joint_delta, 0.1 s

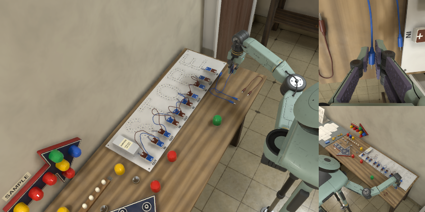R joints 86 100 -82 68 -84 98 -101, 627 -487 881, 6 -1 -100, 99 -10 6, 11. Torso joints 568. Base. Camera 250 716 2102, 39 -49 -78, -84 -54 -8

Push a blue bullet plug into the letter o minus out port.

R527525550506533491586499
